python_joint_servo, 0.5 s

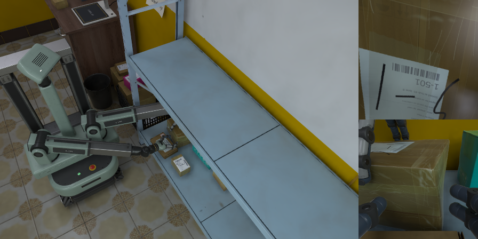R joints -64 74 250 88 -31 -7, 311 645 90, -10 96 -25, 99 11 0, 72, tips 0 -45 146, 12 44 146, -12 44 146. L joints 72 92 203 0 -92 13, 243 761 105, 0 -1 -100, -8 -100 1, 126, tips 0 85 139, 12 -91 136, -12 -89 136. Torso joints 22. Camera 1366 13 1807, -54 35 -77, 53 85 2
right.servo_j([-1.112, 1.300, 0.250, 1.538, -0.546, -0.117])
right.gripper.move(0.072)
right.move_thumb(0.000, -0.045, 0.146)
right.move_index(0.012, 0.044, 0.146)
right.move_middle(-0.012, 0.044, 0.146)
left.servo_j([1.255, 1.603, 0.203, 0.002, -1.607, 0.233])
left.gripper.move(0.126)
left.move_thumb(0.000, 0.085, 0.139)
left.move_index(0.012, -0.091, 0.136)
left.move_middle(-0.012, -0.089, 0.136)
torso.move(0.022)

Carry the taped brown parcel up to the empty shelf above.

right.servo_j([-1.126, 1.300, 0.276, 1.543, -0.549, -0.118])
right.move_index(0.012, 0.044, 0.147)
right.move_middle(-0.012, 0.044, 0.147)
left.servo_j([1.256, 1.602, 0.202, 0.001, -1.603, 0.229])
left.move_thumb(0.000, 0.064, 0.147)
left.move_index(0.012, -0.074, 0.144)
left.move_middle(-0.012, -0.072, 0.144)
